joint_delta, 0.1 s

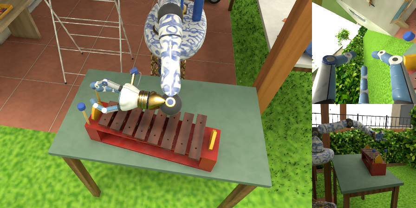R joints -7 68 2 50 -87 99 -62, 673 -169 343, -4 -100 0, 0 0 -100, 43, tips 0 -30 146, 25 15 147, -25 15 146. Torso joints 588. Base. Camera 1114 102 901, -60 -9 -79, -16 99 0

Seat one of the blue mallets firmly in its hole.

done
